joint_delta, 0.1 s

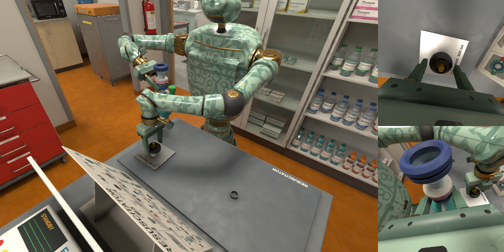R joints 99 61 -86 123 -64 51 -58, 409 -78 263, -3 86 -50, 100 4 0, 45. L joints 89 6 -84 66 113 -109 5, 559 9 77, 1 -1 -100, 100 1 1, 64. Torso joints 288. Base. Camera 925 489 625, -62 -49 -61, -63 77 2

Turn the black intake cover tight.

R500501501500501500500493 L500500500501501499501478 B500500500
